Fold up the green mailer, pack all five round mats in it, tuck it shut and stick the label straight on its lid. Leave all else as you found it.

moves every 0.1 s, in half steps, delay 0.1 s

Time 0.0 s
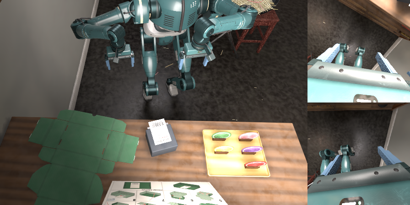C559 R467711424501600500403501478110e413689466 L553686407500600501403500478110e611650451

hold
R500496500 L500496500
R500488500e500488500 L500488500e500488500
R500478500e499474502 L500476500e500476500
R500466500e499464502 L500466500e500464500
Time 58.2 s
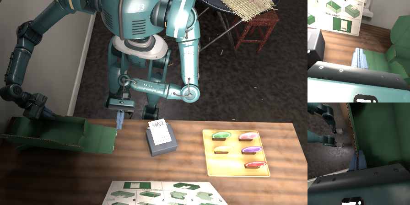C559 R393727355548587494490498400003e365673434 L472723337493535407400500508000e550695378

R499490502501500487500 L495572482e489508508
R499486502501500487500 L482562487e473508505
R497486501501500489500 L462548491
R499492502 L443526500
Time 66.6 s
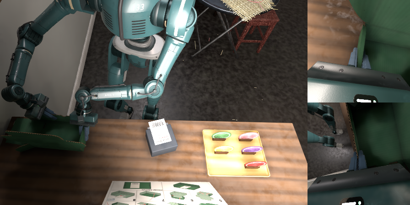C559 R395728355547588493491497400003e366674434 L431734332495578437400501510010e508690379

L512516493
L512524493
L512532493
L512534493
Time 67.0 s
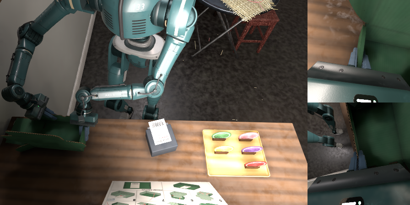C559 R395728355547588493491497400003e366674433 L431734332494577437400500510011e508690379

hold
hold
R486510507 L513518491499502497495
R492508507505504503500 L520508490496504498495
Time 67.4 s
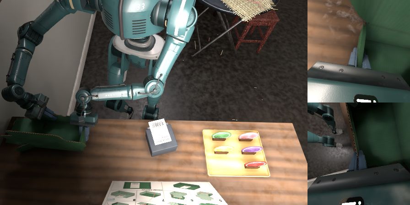C559 R395728355547588493491497400003e366674433 L431735332494578438400500510010e508690379

R523508508505510503500 L549506481496510500495e565512479
R556508508505516503500 L583504473496518500500
R571508509504518502500e504510506 L603504469496522500500
R566508509504518502500 L606504468496524500500
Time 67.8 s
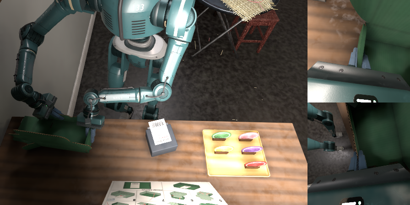C559 R409728355546588489483497402003e367676435 L443735329489578439402500518010e523693376

R561508511505518503500 L608506467496526500500
R558508509505518503500 L609506465497526501500
R555508510505520504500 L614506463496528503500e642476489
R557510511506520505500 L605504465495526502500e631468493
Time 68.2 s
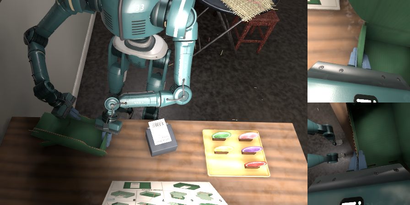C559 R431728356546587483470497405003e371681433 L463735325480579442406501533011e545692373

R556510508506520505500 L578504470495520502500
R554510507507518503500
R532508508507512503500 L521506488
hold
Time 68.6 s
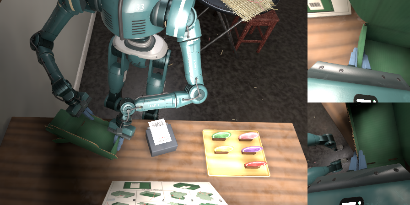C559 R440728357544588480461499408003e376684431 L470735322476578443408500539009e556688372

hold
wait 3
R502504501504500502519 L504506497
L504508497
R496502503504502502500 L504512497
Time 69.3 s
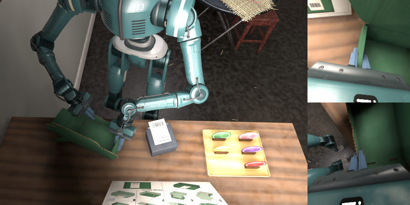C559 R441729357544588481461500408012e376685431 L470735322475578443408500539009e556688372

R481488507508514497500
R466474515515526492500
R458466520518530491500
R456464519518532491500
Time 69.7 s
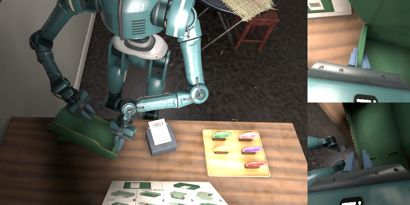C559 R434724360545588482447509416022e372682435 L470735322475579443408500539009e556688372

R458464518518532489500
R459468521518532489478
R466480539518532489500
R474496556518532489500
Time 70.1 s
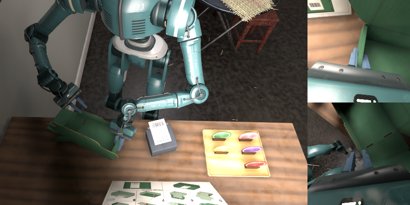C559 R426717364547586482432523430015e366678443 L470735322475579443408500539009e556688372

R482528549518532489500 L504512497
R488556530518532489500
R492572512518532489500
R494568499518532489500
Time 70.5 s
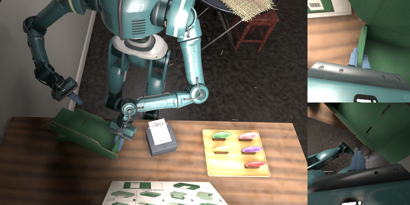C559 R422725373551584483420538453000e365679453 L470735322475579443408500539009e556688372

R485546480518532491500
R477518460516532490500
R477502445516532490500
R484502440518532491500
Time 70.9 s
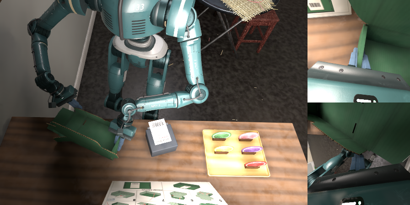C559 R418733366554582481416551482000e368682449 L470735322476579443408500539009e556688372

R499500436518532491500
R515500439518532491500
R532500446516532490500
R543502456515534492500
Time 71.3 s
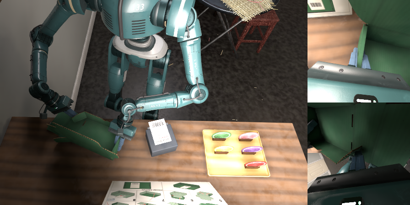C559 R421733354556580479420559509000e374686439 L470735322476579443408500538009e556688372

R552502469516534490500
R556500484516530490500
R554500499510518493500
R549502509
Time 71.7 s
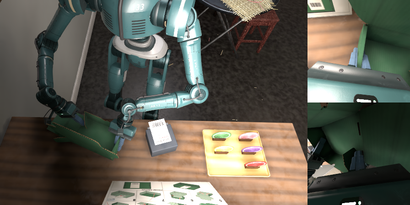C559 R431733350557579476427562530000e379690436 L470735322476579443408500539009e556688372

R541502517
R526498514
R488480488498506495500
R447460462494510489500
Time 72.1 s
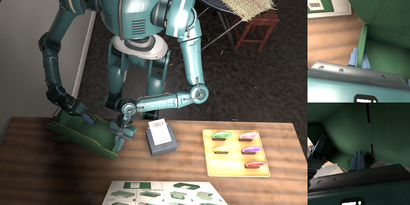C559 R436731351558578474429563532000e380691437 L470735322475578443408500540009e556688372

R419450460493512486500
R410448471493512486500
R408450475493512486500
R412456466494512489500
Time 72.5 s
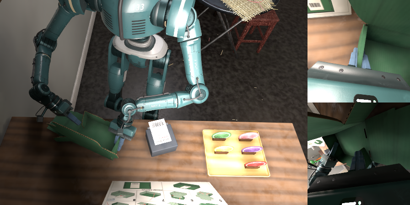C559 R418720344563570465439572534000e374686438 L470735322475579443408500539009e556688372

R423474442497508492500
R437490427
R467498447
R490502480
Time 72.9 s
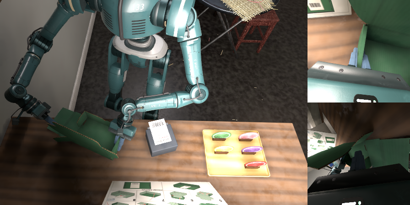C559 R405716332564566462443575535000e375682429 L470735322475579443408500539009e556688372

hold
R500502500
hold
hold
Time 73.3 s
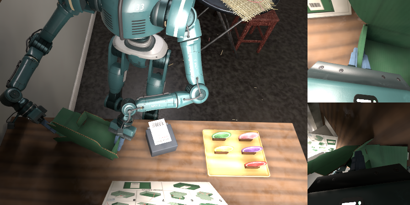C559 R405716332564567462443574535000e375682428 L470735322475579443408500539009e556688372

R484520464
R471542434
R486570445
R504586482
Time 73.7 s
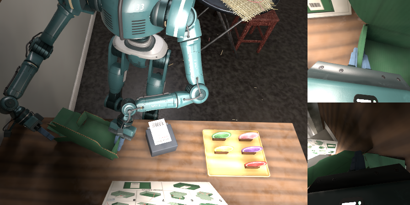C559 R401727323564567462443574535000e381681418 L470735322475579443408500539009e556688372

R511564525
R510528555
R518514570e472524580
R526502563500502500500
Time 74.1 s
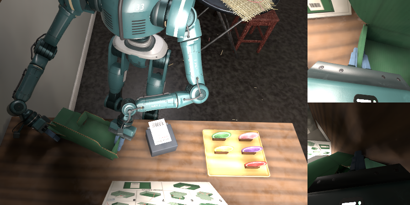C559 R403733332563567462443574535000e379686427 L470735322475578443408500540009e556688372

R537502553502514501500
R546504543502526501500
R555502528502532501500
R562502514501534503500
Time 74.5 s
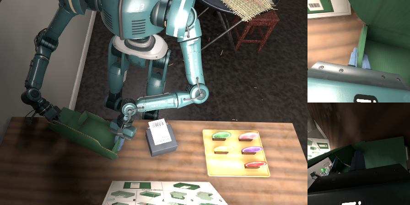C559 R414733342554568451451573547000e377690443 L470735322475578443408500540009e556688372

R564500495501534503500
R560500480502534501500
R550500464502534501500
R537500453502530501500 L504512497496500500500
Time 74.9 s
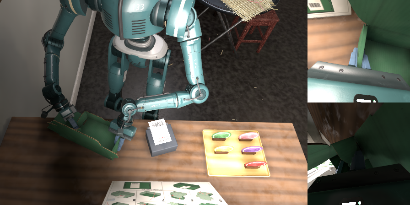C559 R426733337540569440463572559000e384696444 L470735322475578443408500540009e556688372

R521500450500518500500
R510498460500506500500
R507488494
R508474530499500502500
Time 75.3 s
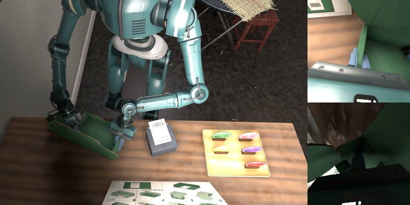C559 R429731332537569438466572561000e389698439 L470735322475578443408500539009e556688372

R499466546495500515500
R487460542491498529500
R480456539489498537500
R476456537489498539500
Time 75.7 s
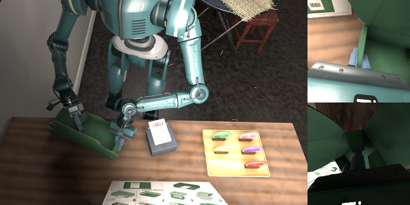C559 R427723342524571434453568557000e385697447 L470735322475578443408500539009e556688372

R477456536487498538500
R475458535488498536500
R471460535489498537500
R463466536489498537500
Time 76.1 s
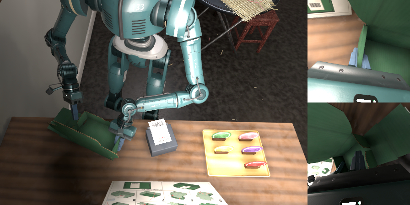C559 R420713351503569427433555549000e381695452 L470735322475578443408500539009e556688372

R456476533488498536500e471478535
R449488529488498536500e469476538
R446496526489498537500e472474542
R444502525489498539500e477474544
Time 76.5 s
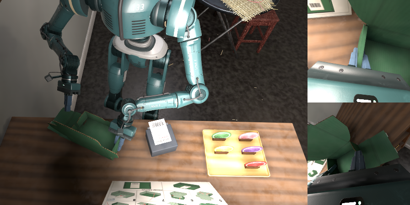C559 R411710357488561422420541545000e375689461 L470735322475578443408500539009e556688372

R442504524487498538500
R442504524488498536500
R441504523488498536500
R441504523489498537500
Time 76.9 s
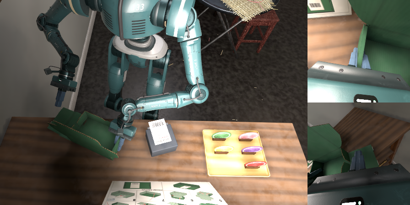C559 R398711363473548417411521541000e371683471 L470735322475578443408500539009e556688372

R442504524489500537500
R447504524488500534500
R466502515492500523500
hold
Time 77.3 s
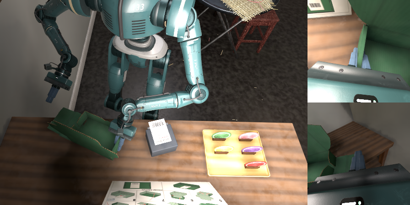C559 R387712368464534413408502540000e369678478 L470735322475578443408500540009e556688372

hold
hold
hold
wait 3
R498532495e506510496 L503508499
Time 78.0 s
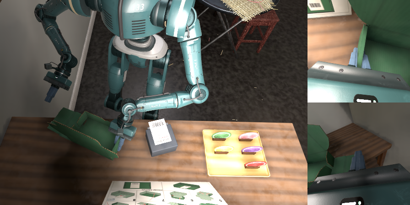C559 R387712367463534413408502540000e369678478 L470735322475578443408500540009e556688372

R495564491 L504504497496500503500
R493578490500498500500 L504502497499500511500
R497576492 L504502497503500517500
R511566485 L504504497505502522500
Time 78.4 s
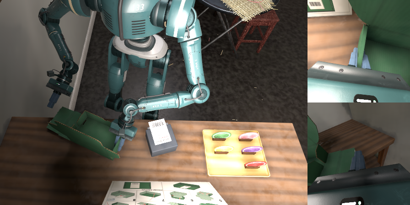C559 R386728365464534413408502539000e374684477 L471735322469578445408491539009e559688373

R530554479 L504504497505502522500
R549530474e539542474
R560508475e533534471
R541484484500498500500 L500506500493500492500
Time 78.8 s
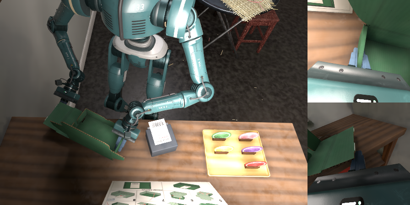C559 R395733360464534413408502539000e382693473 L471734322463577448409483539009e562688374

R517466492502496501500 L498508499490500484500
R511456496 L498512499488502479500
R514452493503500499514 L498512499487502481500
R518452489508500497510 L498512499491502487500
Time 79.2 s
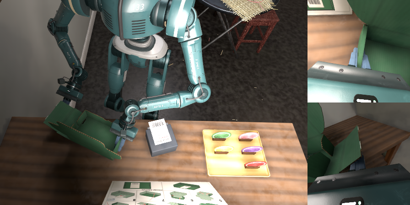C559 R400724359465536413407501538005e381693471 L470735322474578444408498539009e557688373

R519452487517500492520
R525456485525502489500e487500452
R531460481529502489520
R537468478532500488500
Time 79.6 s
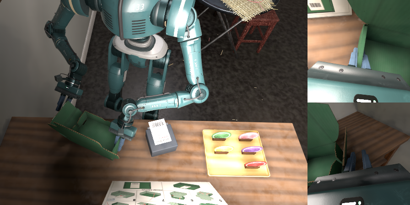C559 R406714356468553421408501538030e379693462 L470735322475578443408499539009e556689373

R540474475531500486512
R541478473528500487500
R540482470527500490513
R533486471524500491500
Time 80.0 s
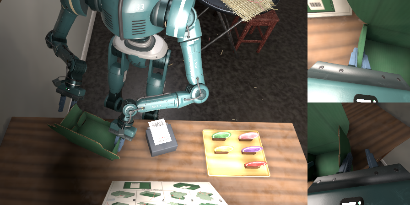C559 R414710351474569432407501538049e385696445 L470735322475578443408499539009e556689373

R529494476522500490511e524500434
R526506477514502493500
R529518476
R529532476 L501512503495504497500
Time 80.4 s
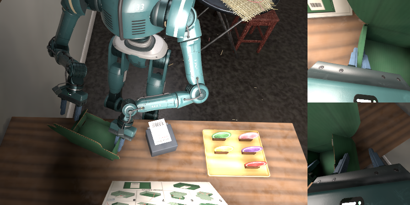C559 R420710347476577441407501538059e390697435 L470735322475578443408499538009e556689373

R524540478
R517548483
R509550486498500499496
R501546489
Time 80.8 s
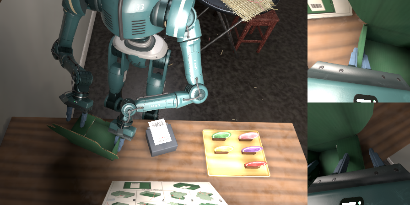C559 R423719343477577440408502538058e394699435 L470735322476578442408500538009e556689373

R497542492500500500488
R494538495
R489538499501500503483
R488532503
